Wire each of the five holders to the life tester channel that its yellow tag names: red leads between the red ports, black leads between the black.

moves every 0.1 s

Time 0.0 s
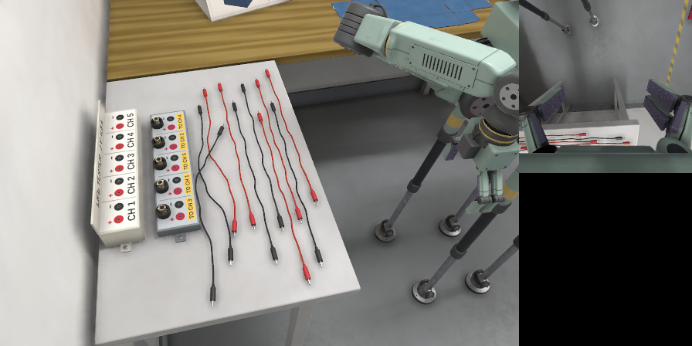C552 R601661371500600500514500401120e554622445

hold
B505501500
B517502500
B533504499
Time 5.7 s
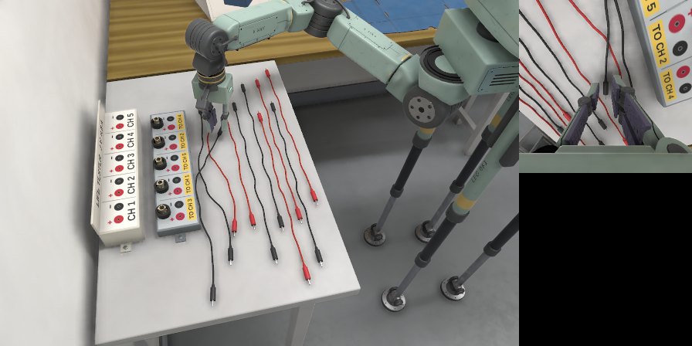C552 R472682434501600500403501525021e538640492

R500500500
hold
hold
hold
R500505500
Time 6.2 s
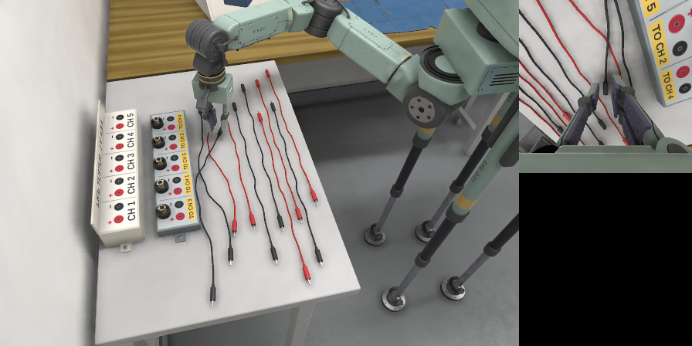C552 R472682434500600500403500525021e538640493

R500510500
R500514500501500501500
R500514500
R500512500
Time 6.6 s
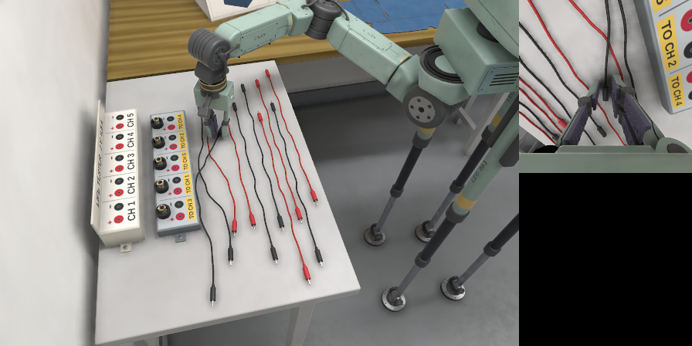C552 R472688434499600501403499525021e538642493

R499508500
R500504500
hold
R500501500500500499488
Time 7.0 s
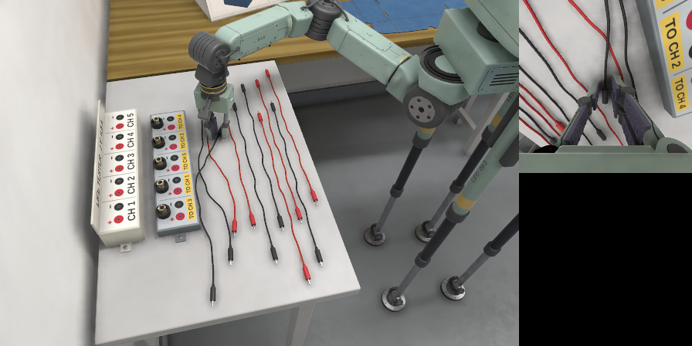C552 R472689434499600501403499525020e538643494

hold
hold
hold
hold
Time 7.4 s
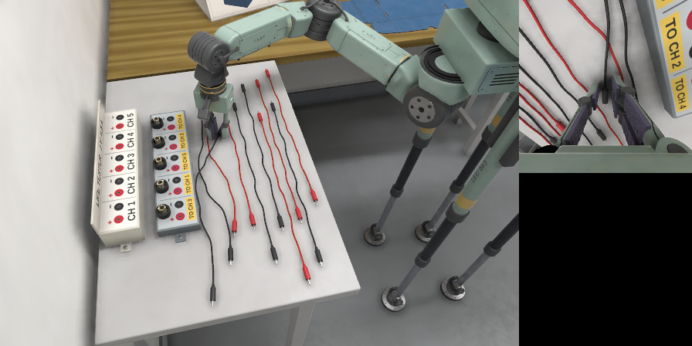C552 R472689434500600501403500525019e538643493

hold
hold
hold
hold
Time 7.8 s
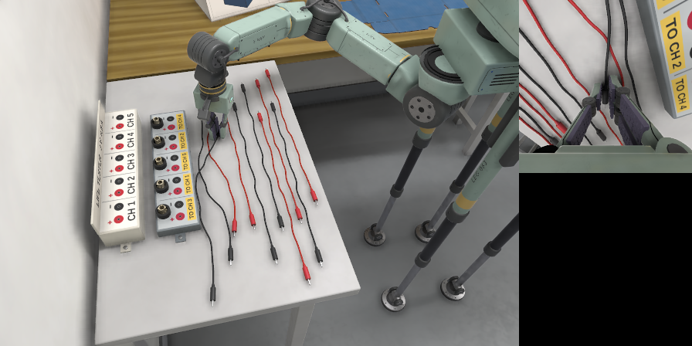C552 R472690434500600501403500525010e538643493

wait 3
R500497500
R500492500499501501500
R499481500496503501500
R497469499493506502500
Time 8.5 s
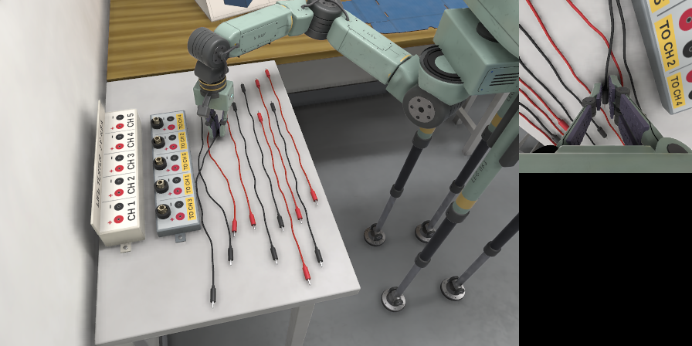C552 R472686434499600498404500527010e539642494

R492457498490511504500
R487450495487515505500
R481451492485517507500
R475457488484518509500
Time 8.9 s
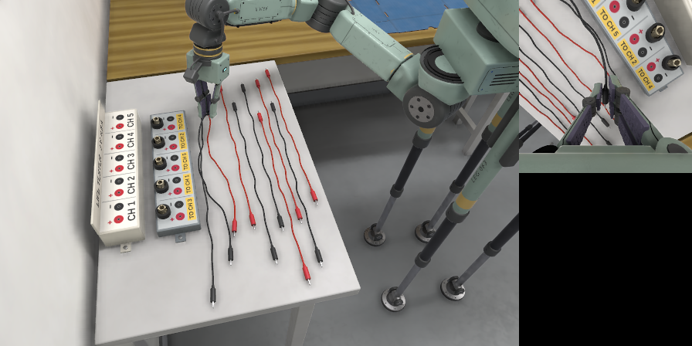C552 R466666432490598481411499545010e541637494

R469465485484519510500
R466474483484519511500
R462483480485519512500
R459491478486520514500
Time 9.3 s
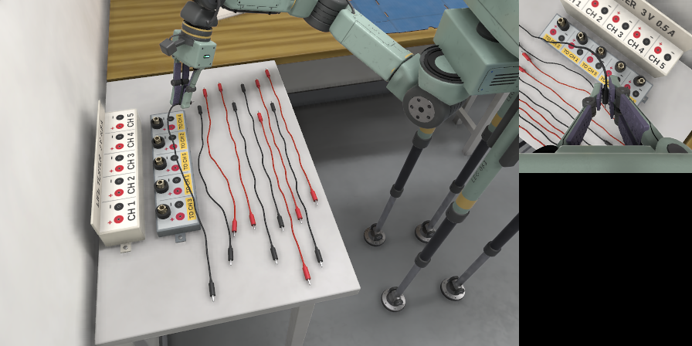C552 R452654425468588466427500568010e540637493

R457498475487520515500
R458505475488520517500
R461512475490520517500
R464517475491520518500
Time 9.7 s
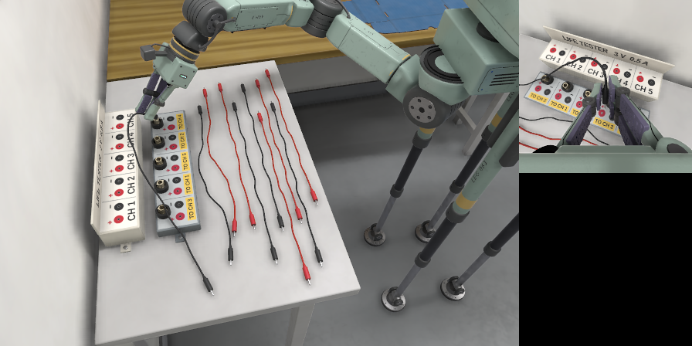C552 R435655415440572465450500586010e537640491

R468521475492519518500
R472523477493518517500
R476520480495514514500
R478518483497510512500
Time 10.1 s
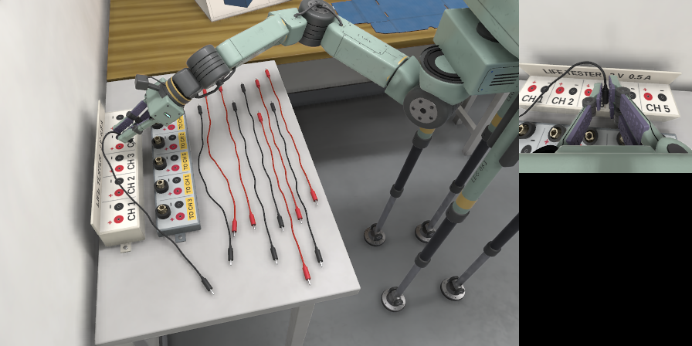C552 R423663406418553477473500596010e532644486

R479514489499506507500
R481509493500503503500
R486504496500501501500
R491502497
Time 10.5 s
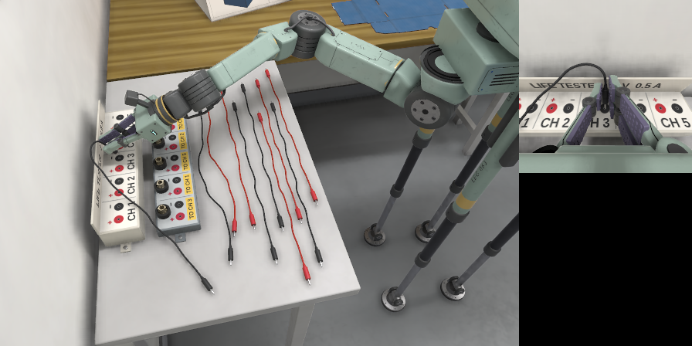C552 R415667402414548481479500598010e527648480

hold
hold
hold
hold
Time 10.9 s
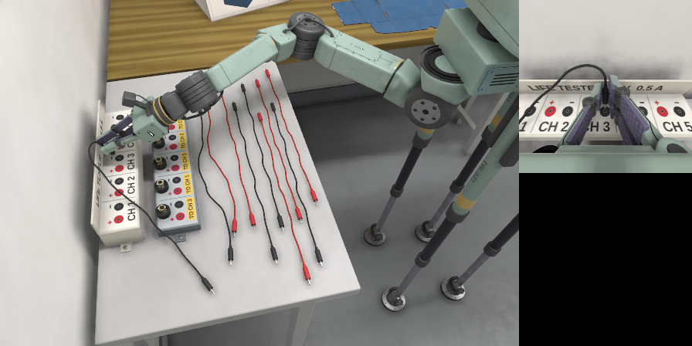C552 R414667402414547481479500598010e527648480

hold
hold
R500503500500500501500
R501506500
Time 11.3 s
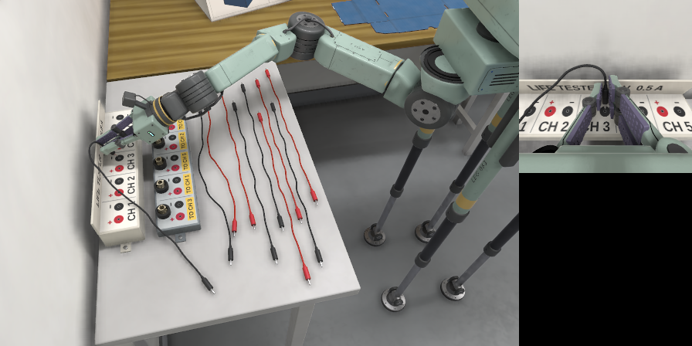C552 R414668402414547481479500598010e527649480

R502507500
R502506501
R501505501
R501504500
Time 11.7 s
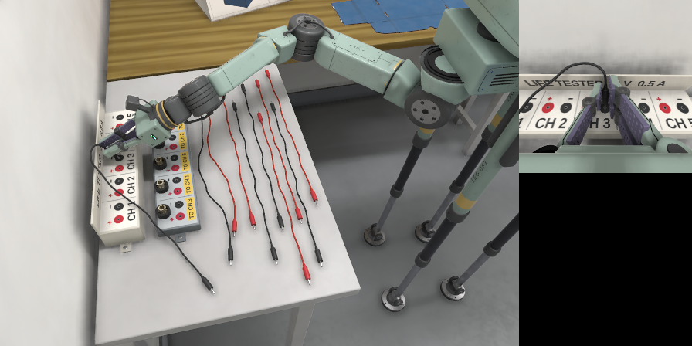C552 R414670402413546481479500598010e527650481

R503502500
R505502500
R507501501
R508501501
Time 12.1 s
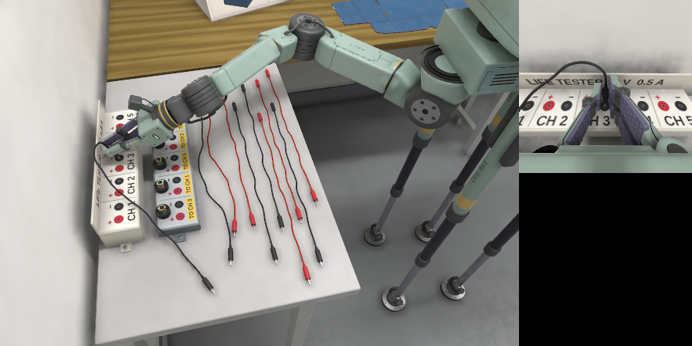C552 R416670402413546481479500598010e528650482

R508500501
R507500500499500499495
R504502500
R501503499
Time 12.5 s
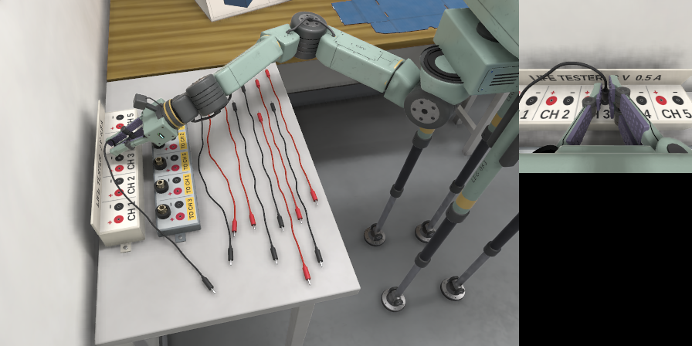C552 R418670403413546481479500598010e529651483

R500504499
hold
hold
hold
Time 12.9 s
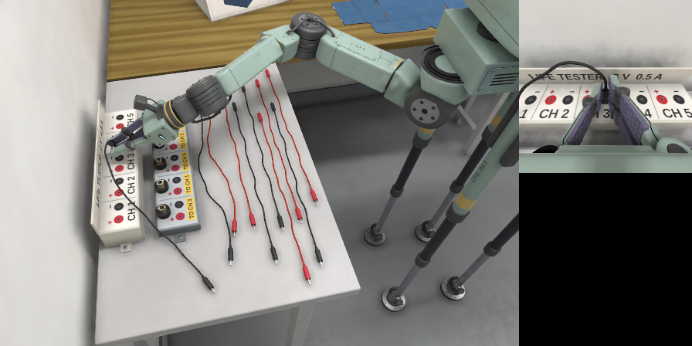C552 R418671403413546481479500598010e529651483

hold
R499505499
R499508499
R499511499
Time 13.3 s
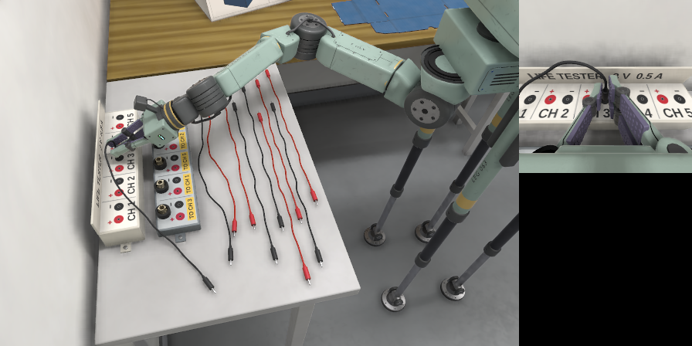C552 R418671403413546481479500598010e529651483

R498513499
R499512499
R499510499
hold
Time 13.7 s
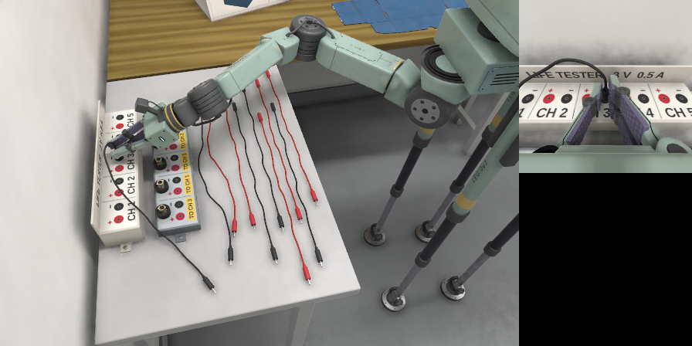C552 R418672403413545481479500598010e529653483

hold
R499505499
R499502499500500498510
R499501499500500498507
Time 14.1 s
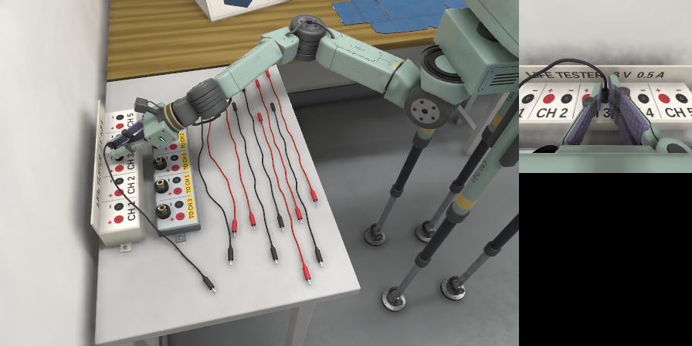C552 R418672403413546481479500598010e529652483

hold
R500498500500500500500
hold
R502497501
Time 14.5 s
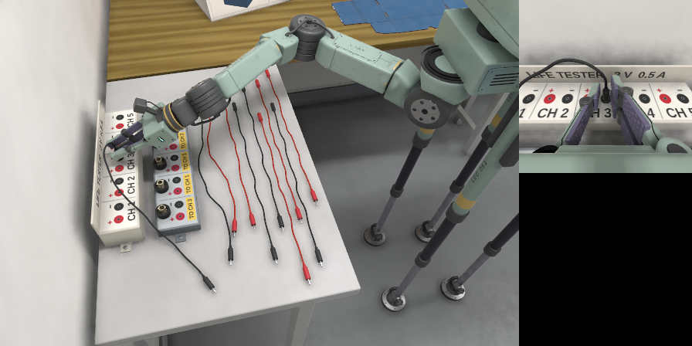C552 R418672402414547481479500598017e528652483

R506494501500500500503
R511488498501503497500
R515483493501506494500e498478491
R519480482501510490500e492470477
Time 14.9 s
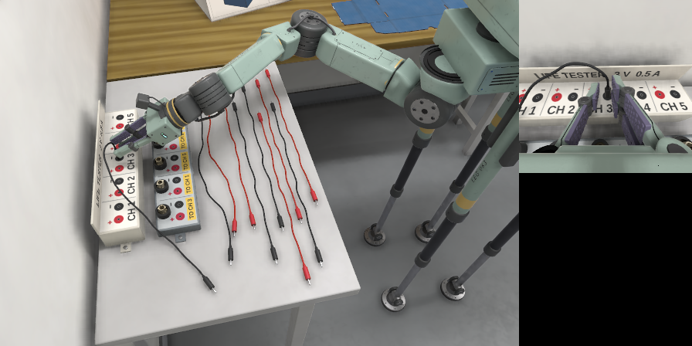C552 R422668401415550485483500599020e529647482

R522481475502514487500
R526484466501517484500
R529487459500518482500
R532490454499518481500
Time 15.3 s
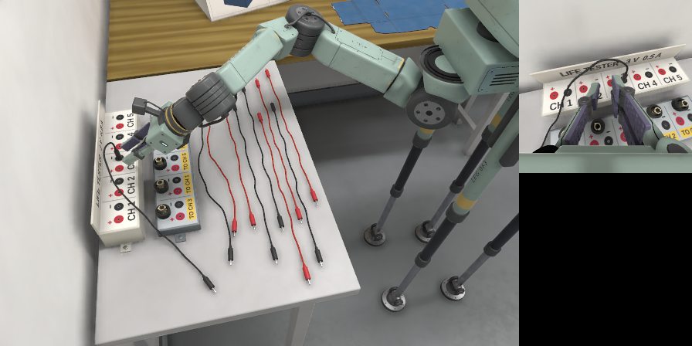C552 R433661388427568503506501600020e523635463

R534493451498519481500
R534496451497518482500
R534500451496518483500
R534504452495517484500
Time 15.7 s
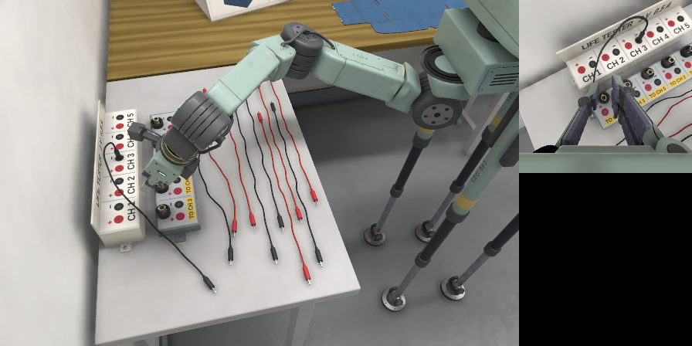C552 R447659368450585517532500595020e519630434

R535509451493518484500
R534514453492518484500
R532519455491518484500
R529525459490518485500
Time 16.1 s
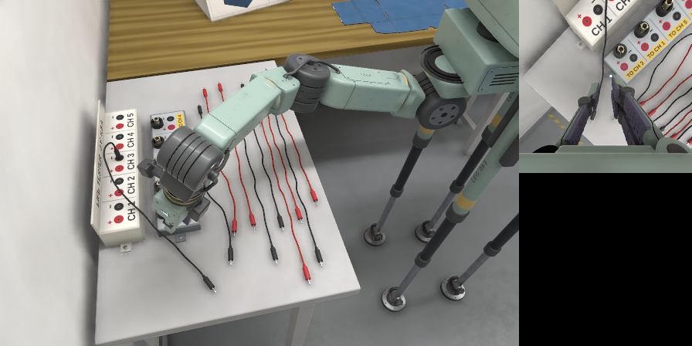C552 R462664348476596516556500583020e522633411

R526531464489518486500
R520533472489516488500
R515532479490513491500
R510526486493509494500
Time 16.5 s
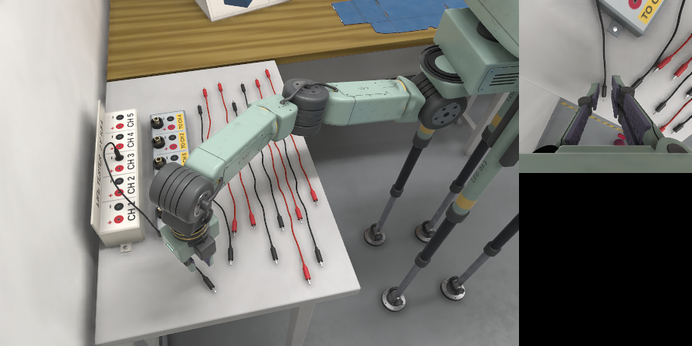C552 R471678335497600504574500568020e521642405

R505517493496505497500
R502508497498503498500
R500502500499501499500
hold
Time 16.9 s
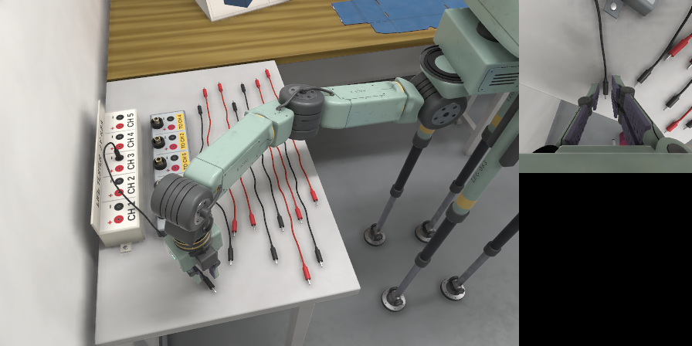C552 R472682333500600501577499564020e520645405

hold
hold
R500505500
R500510500
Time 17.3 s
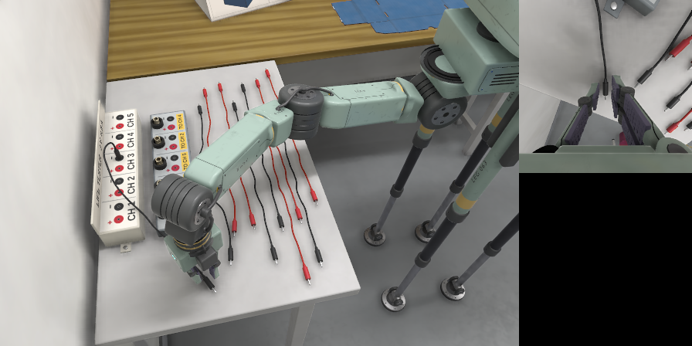C552 R472684333500600500577500564020e520645406

R499515501499499500500
R500515501
R500512500
R500508500
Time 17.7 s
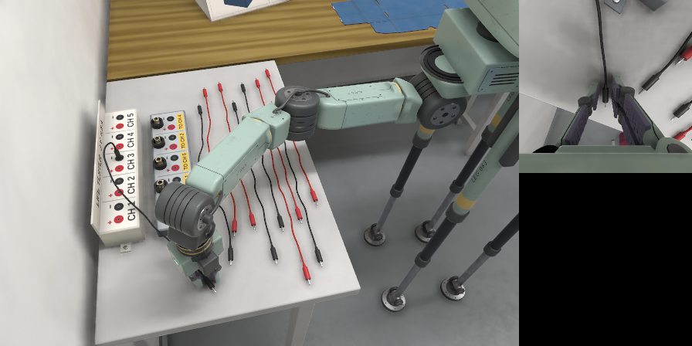C552 R472689333500600500576500564020e519649408

hold
hold
R500501500500500500489
hold
hold
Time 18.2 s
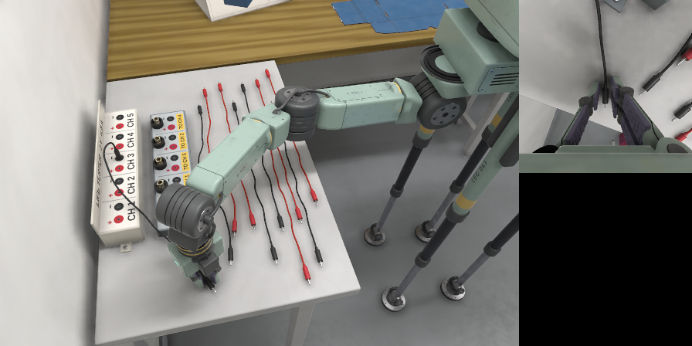C552 R472689333500600500576500564015e519649408

hold
hold
R500500500500500500497
hold
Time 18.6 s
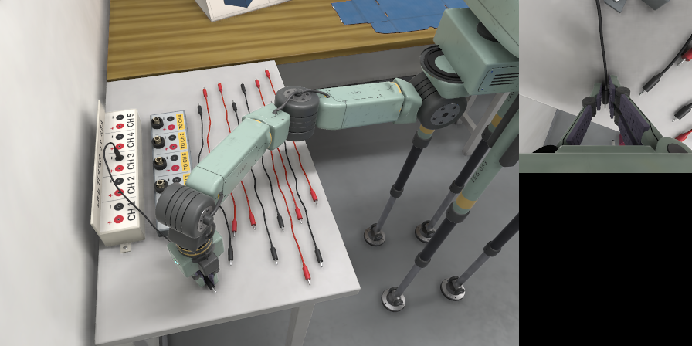C552 R472690333500600500576500564010e518649408

hold
R500498500
R502495501501499501500
R507488504502497502500
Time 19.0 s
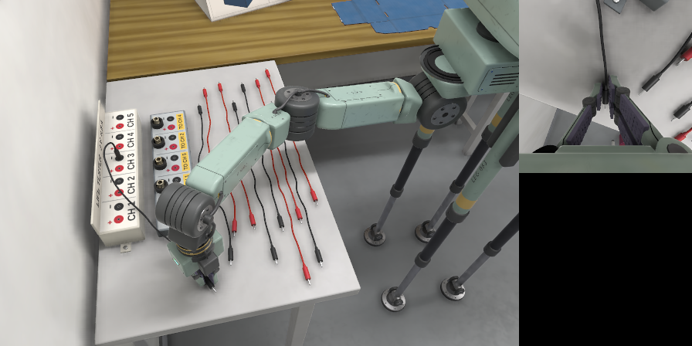C552 R472689333500600500576500565010e519649408

R513481508504494504500
R520474515507490507500e501471521
R525471521509486509500e503461528
R527472527510484510500
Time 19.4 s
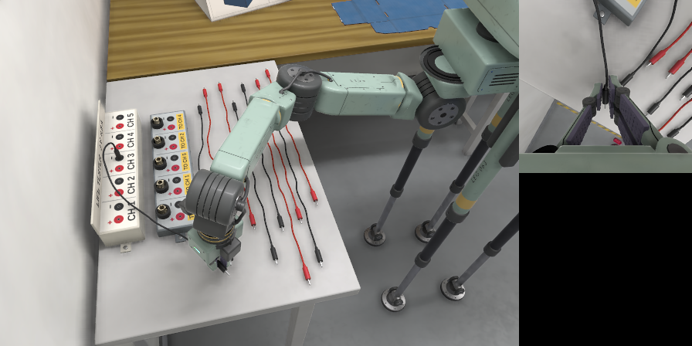C552 R480679339489599508566501575010e519638417

R524477530510483511500
R519482532509482513500
R514484534509481514500
R507489533508482513500
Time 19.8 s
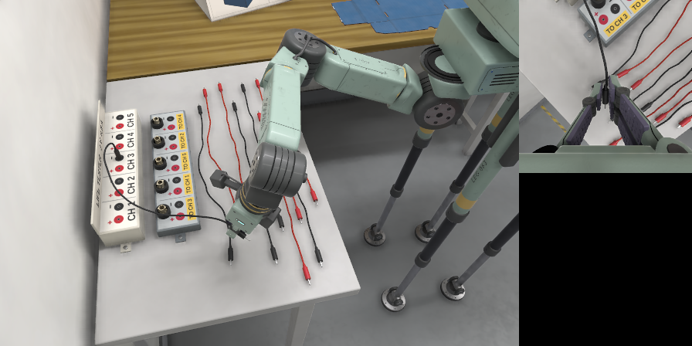C552 R489671353467593515544501590010e520628432

R501493532507483514500
R495497532505483514500e503500541
R489499529504483514500e503506542
R481503526503483515500
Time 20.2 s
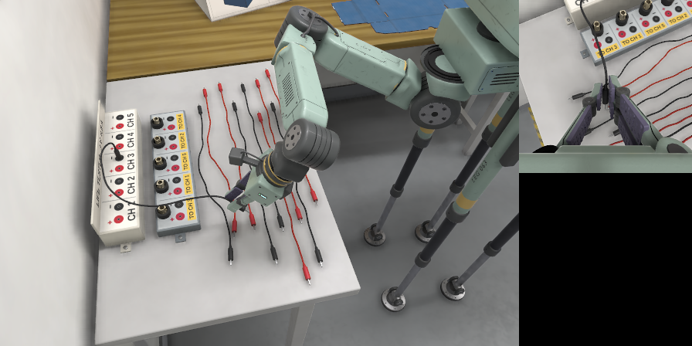C552 R487669366445583511520501598010e522627449

R475506524502483515500
R468508520501482515500
R462509516500482516500
R459509510499484514500
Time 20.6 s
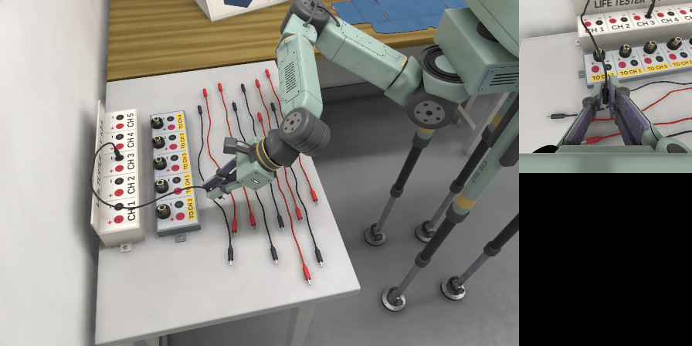C552 R474672374426567495494500600010e526631468

R458508505499487512500
R460507500499490509500
R465506498499494506500
R472504496499497503500
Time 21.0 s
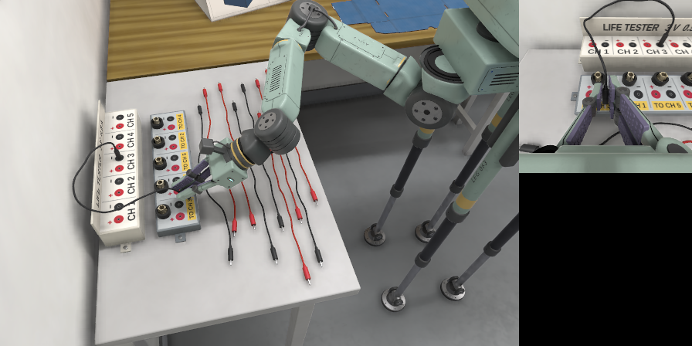C552 R458675375420557483479499598010e526638474

R479502496
R485501496
R491501497
R496500499
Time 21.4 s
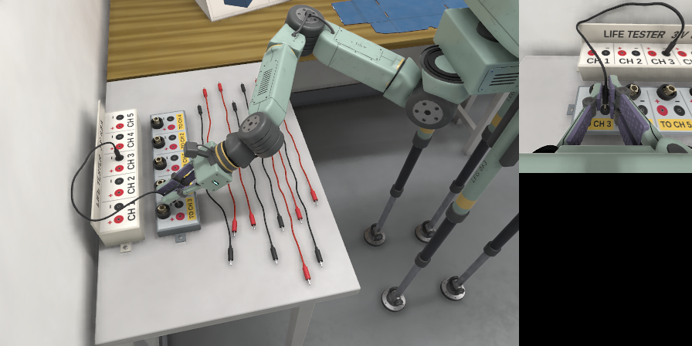C552 R451676374419556482478500598010e525640472

hold
hold
hold
R501502500
R502505501499501500500
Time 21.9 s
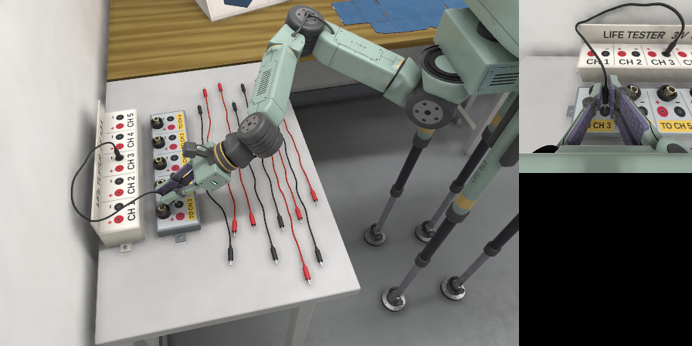C552 R451676374419556482478500598010e525640472

R502506501
R502506501
R502505500
R501503499
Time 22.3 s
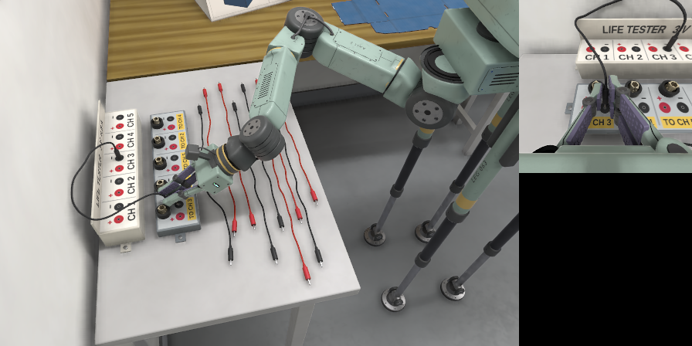C552 R451678374419556482479501598010e525642472

R503502499
R506501500
R509500501
R510499501e503494503
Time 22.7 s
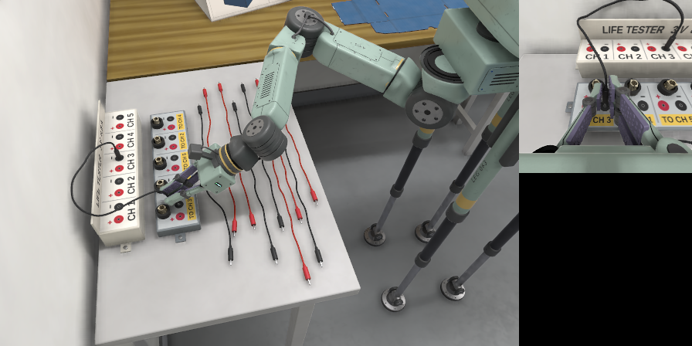C552 R453678375418555482479500598010e525641473

R510499501
R508500500500499499495
R505502500
R502503499
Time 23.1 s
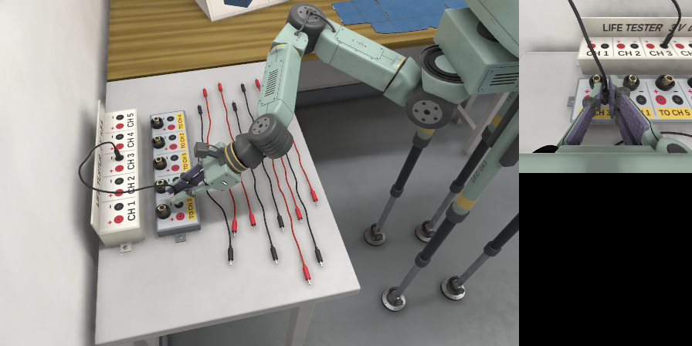C552 R455677375419555482479500598010e526640474

R501503499
hold
hold
R500504499
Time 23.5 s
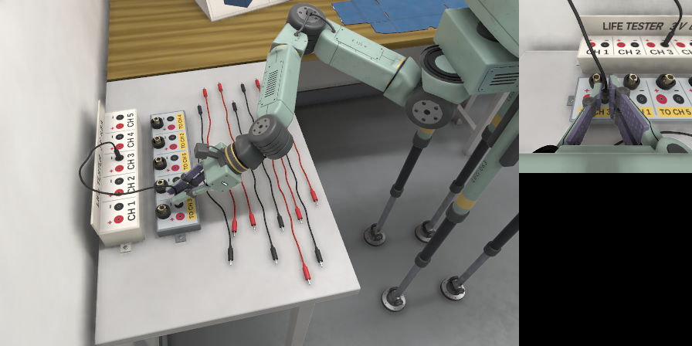C552 R456678375419556482479500598010e526640474

R500508499
R499511499
R499512499
R500510499
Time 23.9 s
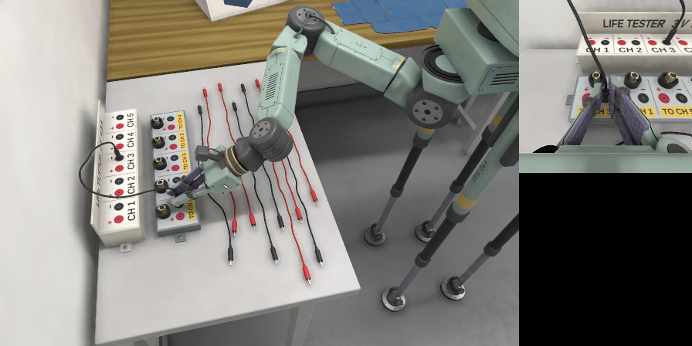C552 R455680375418555482478500598010e525642474

hold
hold
R500505499
R500501499500500498510
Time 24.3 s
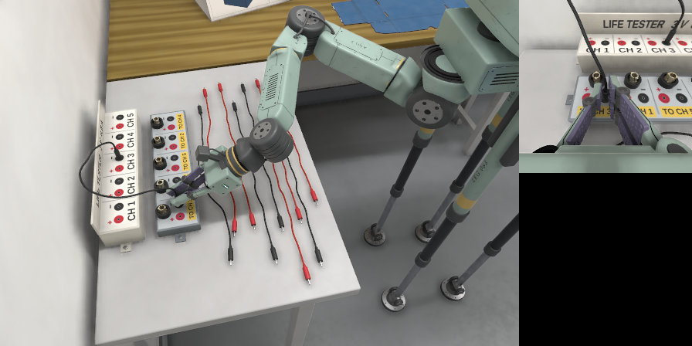C552 R455680375418555482478500598010e525642474

R500500499500500498507
hold
hold
hold
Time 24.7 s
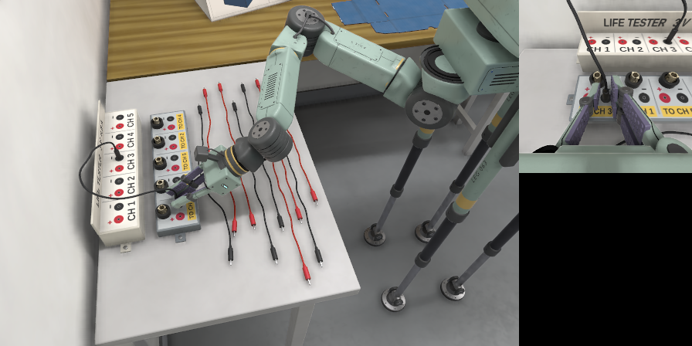C552 R455680375419556482478501598017e525641474

R502497501
R505493501500501500503
R509488500500503498500
R511484498501507496500
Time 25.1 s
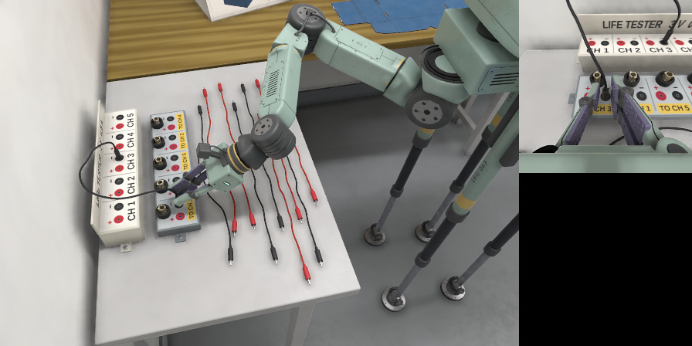C552 R458677375419557483480501598020e526640474

R511482496501512493500
R510483493501517491500
R510486490501520489500
R511488488500522487500
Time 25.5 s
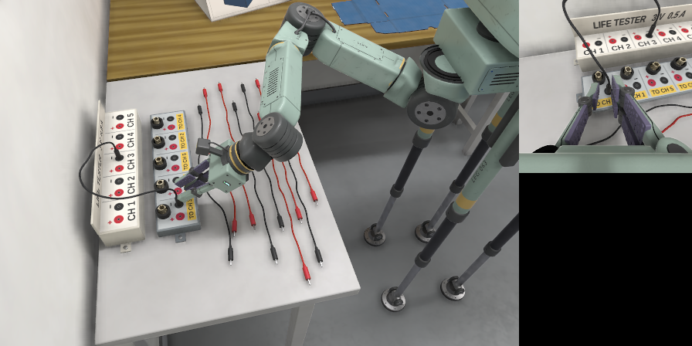C552 R462670372425567501502501600020e523633461

R511491487498523487500
R512493486497524487500
R513494485497523488500
R514495485496523488500
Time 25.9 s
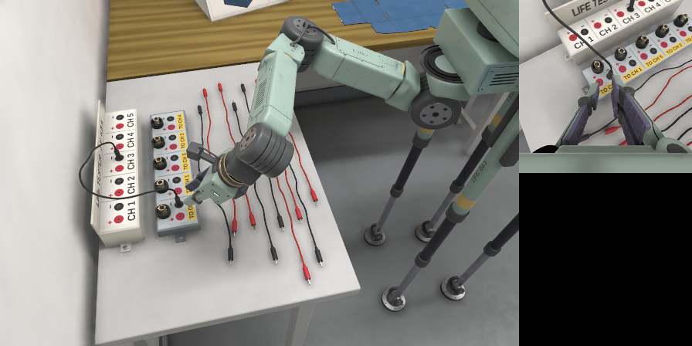C552 R467667366444580521536501593020e520630441

R513498486495523489500
R514500485493523489500e502496468
R514502485492522490500e504493474
R514503486492522491500e502499478
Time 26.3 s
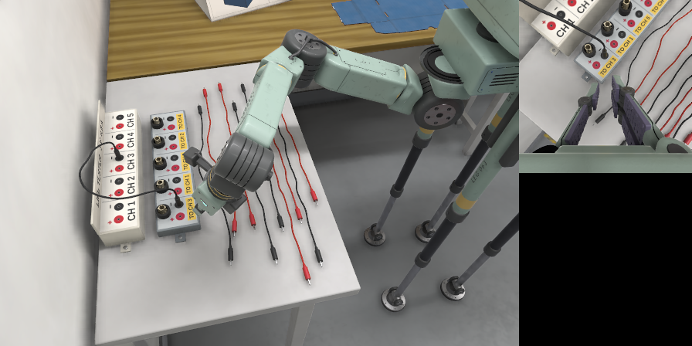C552 R473666360467590528565501576020e520629428

R513506486491523491500e501503483
R512508487490522492500e501500490
R512510488489523493500e500502497
R512512489488523494500
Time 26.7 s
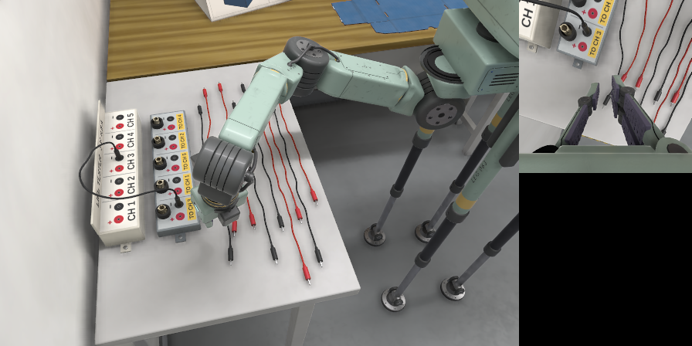C552 R479669354487597522587500549020e520629422

R511516490488522495500
R510519492488522496500
R508520494489520497500
R506521495490518498500
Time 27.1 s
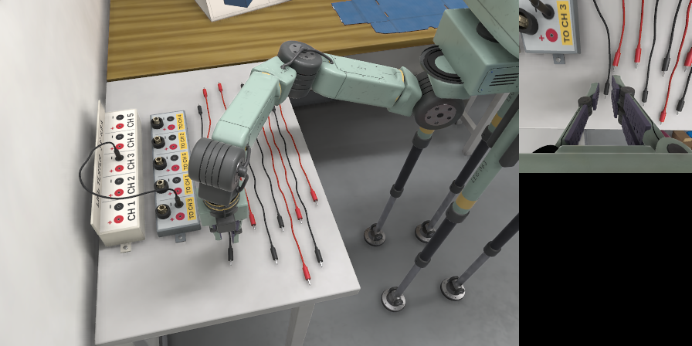C552 R483677351498600508598501519020e518635428

R504516497493513499500
R503511498495508499500
R501505499
hold
